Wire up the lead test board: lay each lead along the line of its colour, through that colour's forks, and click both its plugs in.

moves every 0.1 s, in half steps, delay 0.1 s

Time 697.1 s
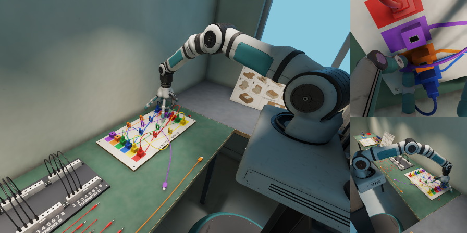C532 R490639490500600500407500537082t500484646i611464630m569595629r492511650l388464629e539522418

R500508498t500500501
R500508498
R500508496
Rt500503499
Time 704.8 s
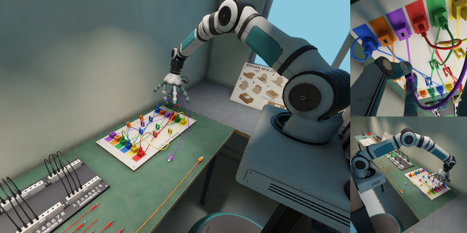C532 R496617479483596477465472411080t500494644i611464630m569595629r493519652l388464629e549504417

hold
hold
R500502500
R502522498502498500500
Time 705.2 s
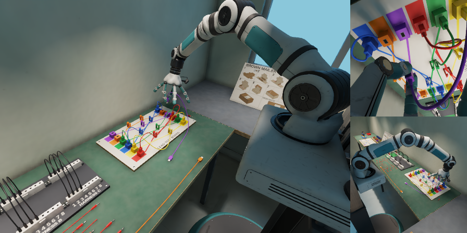C532 R496617479483596477464472411080t500494644i611464630m569595629r493519652l388464629e549504417

R502544498
R502554498500496500500
R502556500
R508548505502498500500
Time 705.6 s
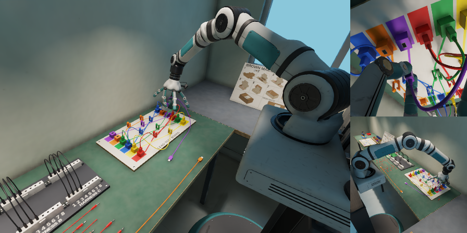C532 R496627479483596477466472410080t500494644i611464630m569595629r493519652l388464629e548509419

R511536509
R509518507
hold
hold
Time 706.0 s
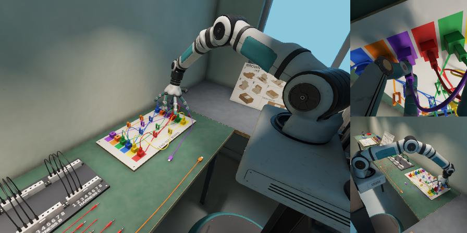C532 R497634481483596477467473410080t500494644i611464630m569595629r493519652l388464629e548515421

R500498498
hold
R500498498498500498500
R500498498494500495500
R500500498
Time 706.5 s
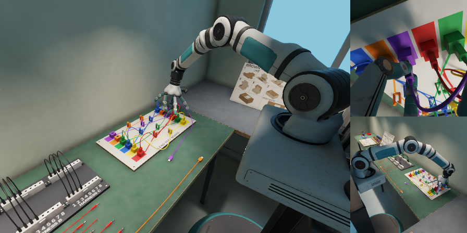C532 R497634481484596476467473410080t500494644i611464630m569595629r493519652l388464629e547516421

R500502498
R500500498
R500500498
hold
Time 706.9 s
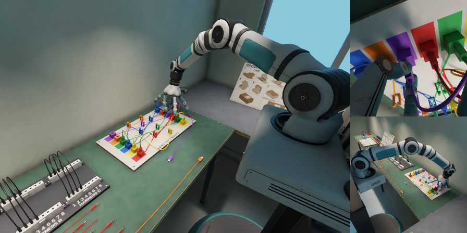C532 R497634481485596475466472410080t500494644i611464630m569595629r493519652l388464629e547518421

R500500498
hold
hold
hold
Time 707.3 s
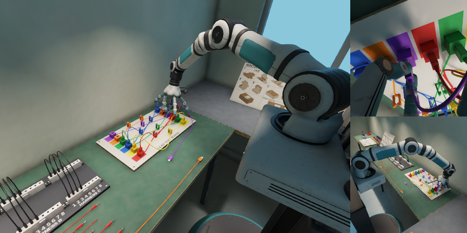C532 R497635481485596475466472410080t500494644i611464630m569595629r493519652l388464629e547518421

R502498498
R502500498
hold
R502502498
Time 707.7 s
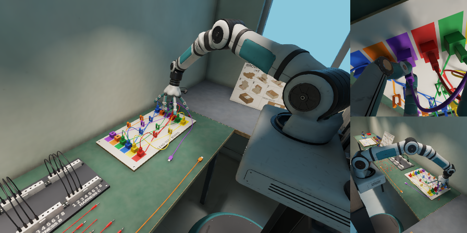C532 R497635481485596475466472410080t500494644i611464630m569595629r493519652l388464629e547518421

hold
R502502498
hold
R502502498
hold
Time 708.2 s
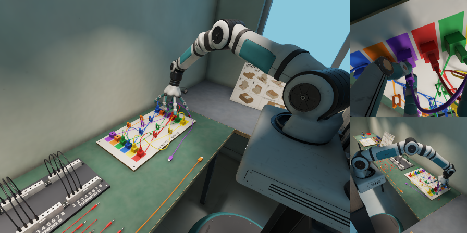C532 R497635481485596475466472410080t500495643i611464630m569595629r492519652l388464629e547519422

hold
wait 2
R504504496
hold
hold
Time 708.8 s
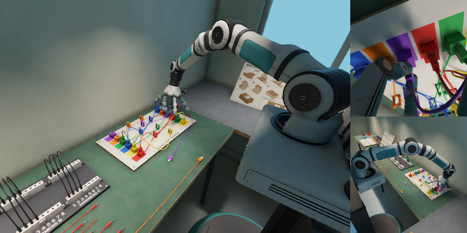C532 R497635481485596475466471410080t500495643i611464630m569595629r492519652l388464629e547519422

R502504498
R502506498
hold
hold
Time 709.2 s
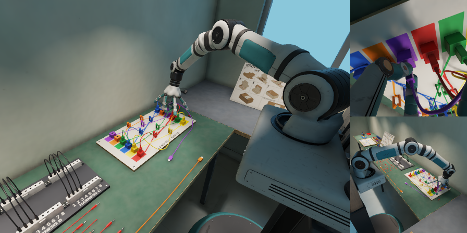C532 R497635481485596475466471410079t500496643i611464630m569595629r492520652l388464629e547519422

hold
R504504500500494498500
R504504502500490498500
R504504500500492500500
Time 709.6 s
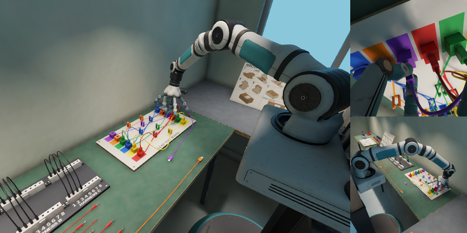C532 R497636481486596475468472410079t500496643i611464630m569595629r492520652l388464629e547519422

hold
hold
R504506500
hold
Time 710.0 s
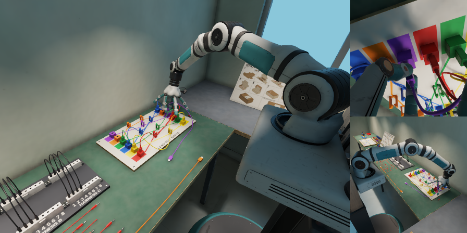C532 R497636481486596474471471409079t500497642i611464630m569595629r492520652l388464629e547520422

R504506498
R504506498
hold
hold
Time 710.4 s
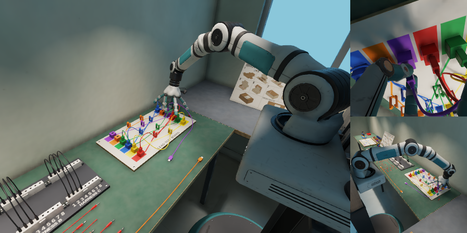C532 R497636481486596474471471409079t500497642i611464630m569595629r492521652l388464629e547521422

R504504500
R504502500
R504502500
R504500500
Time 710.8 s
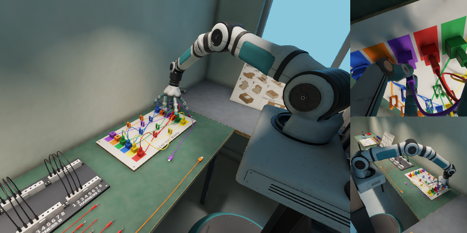C532 R497636481486596474471471409079t500497642i611464630m569595629r492521652l388464629e547521422

R504500502
hold
hold
R504502500
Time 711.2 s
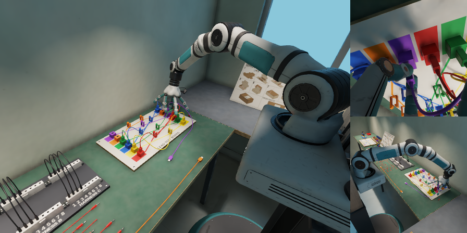C532 R497636481486596474471471409079t500497642i611464630m569595629r492521652l388464629e547521422

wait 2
R504500500
R504498502
R504496502
hold
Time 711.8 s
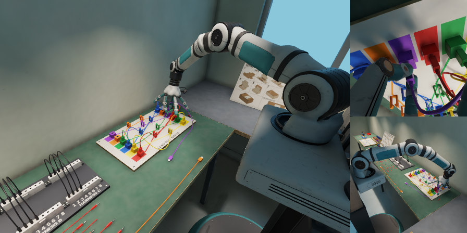C532 R497635482486596474471471409080t500497643i611464630m569595629r492520652l388464629e547521422

R504496500t500491506
Rt500485509
Rt500481509
Rt500490504
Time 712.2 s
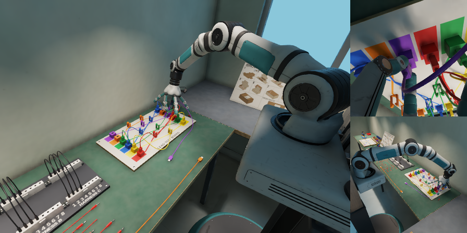C532 R497635482486596474471471409083t500482651i611464630m569595629r495512649l388464629e547520422

Rt500503497
Rt500517491
Rt500523487
Rt500529481
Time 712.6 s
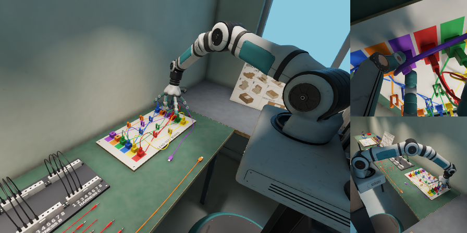C532 R497635482486596474471471409082t500482649i611464630m569595629r497511648l388464629e547520422

Rt500527481
Rt500522485
R502498498t500513495
Rt500507499
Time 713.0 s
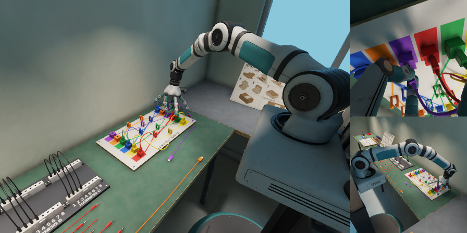C532 R498635482487596474471471409080t500502638i611464630m569595629r492523653l388464629e547520422

hold
hold
hold
hold
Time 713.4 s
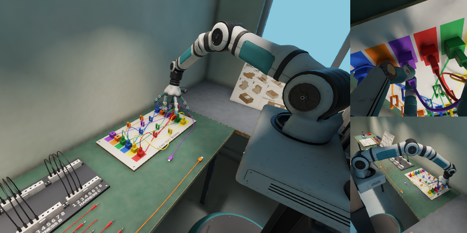C532 R498635482487596474471471409080t500501641i611464630m569595629r489522653l388464629e547520422

R502496498
R502494498
R500494498
R500494498
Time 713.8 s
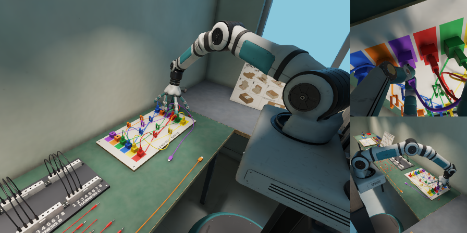C532 R498635482487596474471471409080t500501641i611464630m569595629r488522653l388464629e547520422

hold
hold
hold
R502496498496494500500
R502496498492490501500
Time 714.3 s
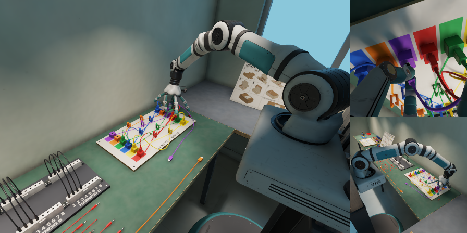C532 R498634482487596474471471409080t500501641i611464630m569595629r488522653l388464629e547520422

R500500500492488501500
R500500500492486501500
R500500498492488501500
R502502498492490501500
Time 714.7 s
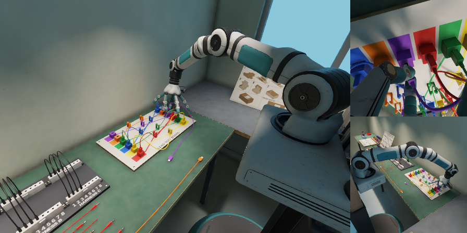C532 R498634482489594467480466408080t500501641i611464630m569595629r488522653l388464629e547526423

R502502498
R502500498498498500500
hold
hold
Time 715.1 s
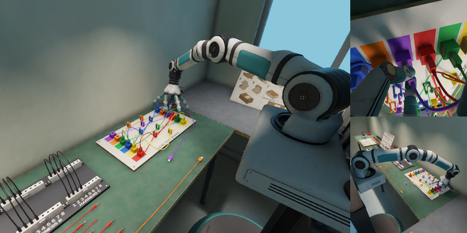C532 R498635482490592463484462409080t500501641i611464630m569595629r488522653l388464629e547532424

hold
R498498498
hold
hold
R502500498
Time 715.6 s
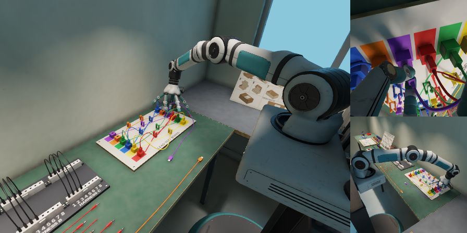C532 R498635482490592463484462409080t500501641i611464630m569595629r488522653l388464629e547532424

hold
R500500498
R500500496
R500500496
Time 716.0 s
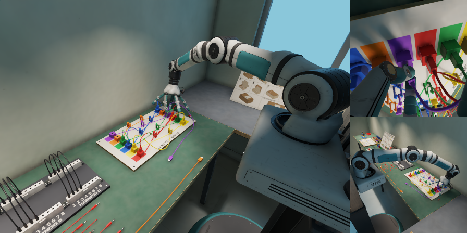C532 R498635482490592463484462409080t500501641i611464630m569595629r488522653l388464629e547533424

hold
hold
R502500498
hold
R500500498
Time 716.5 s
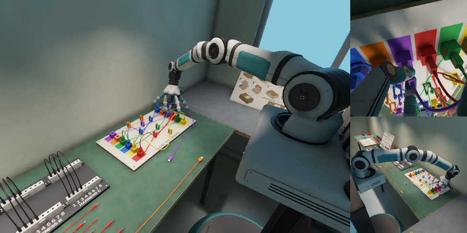C532 R498636482490592463484462409080t500501641i611464630m569595629r488522653l388464629e547533424

R500500500
R500502500
hold
R498500500
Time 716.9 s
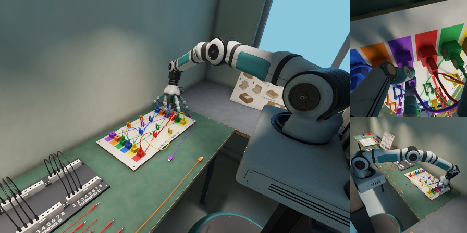C532 R497636482490592463484462409081t500502641i611464630m569595629r489522653l388464629e547534424

hold
R500502498
hold
hold
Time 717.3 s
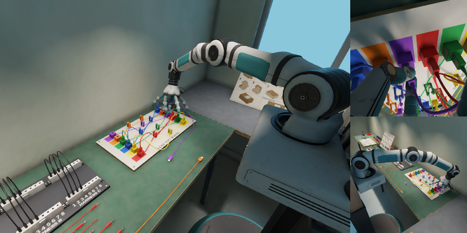C532 R497636482490592463484462409081t500502641i611464630m569595629r489523653l388464629e547535424

R500502498
hold
R500504498
R500504500
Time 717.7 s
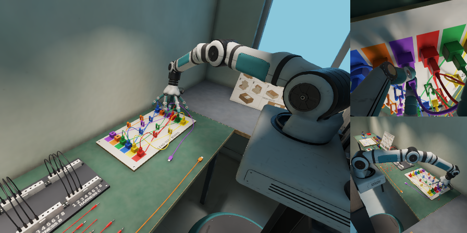C532 R497636482490592463484462409081t500503641i611464630m569595629r489523654l388464629e547535424

hold
R502504498
hold
hold
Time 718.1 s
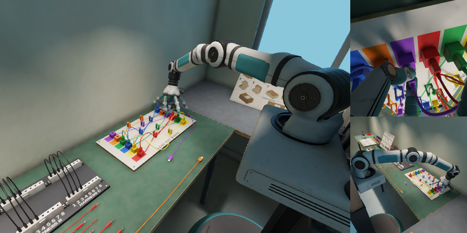C532 R497637482490592463484462409082t500503640i611464630m569595629r489524654l388464629e547536424

Rt500491505r498500500
Rt500488502r493504500
Rt500490500r491502500
Rt500489501r490502500
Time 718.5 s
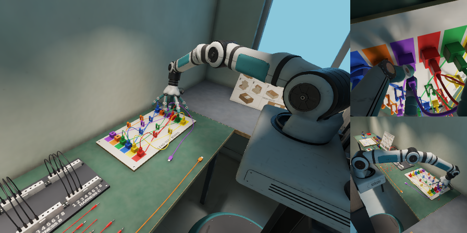C532 R497637482490592463484462409083t500497643i611464630m569595629r487525654l388464629e547536424

Rt500490504r494505499
Rt500492505r496506499
R500498498r497507499
Rt500499501r496506499
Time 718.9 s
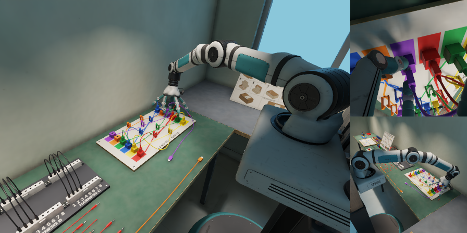C532 R497638482490592463484462409097t500484646i611464630m569595629r479529653l388464629e547536424

Rr496506498
hold
Rr499502498
Rr501499498
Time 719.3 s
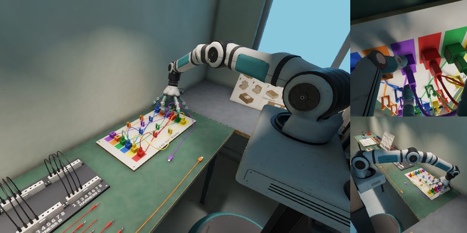C532 R497638482490592463484462409103t500483647i611464630m569595629r474535651l388464629e547536424

R502498498502500500500r503496497
R500494496506498499500r503496497
R498488496512498497500
R497480494523496496500
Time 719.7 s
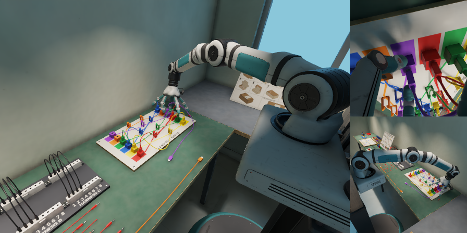C532 R497638482491593465484464408100t500483647i611464630m569595629r477532648l388464629e546534424

R497476490529496493500
R495472487531494493500
R495474487529494493500
R495478487525496495500
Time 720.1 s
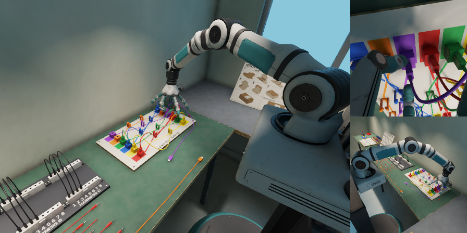C532 R496633481496598483486483402099t500483647i611464630m569595629r478531647l388464629e544516419

R495482487521496496500
R495488489515496495500
R497496494508498497500
R500500496
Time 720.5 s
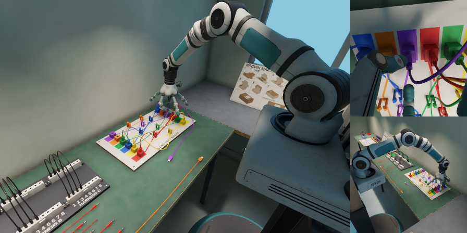C532 R495630480500600499489499401099t500483647i611464630m569595629r478531647l388464629e542505413

hold
hold
hold
Ri493502506r506491501
Ri483506513
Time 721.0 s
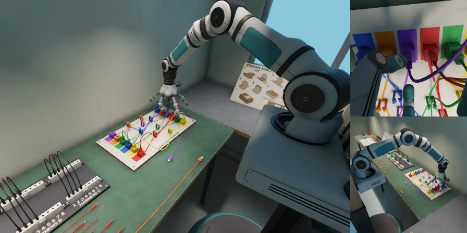C532 R495630479500600500489500401099t500483647i611464630m569595629r478531647l388464629e541505413

Ri480507513r507490500
Ri479507512r506492499
Ri478507510
Ri478507508r502497499
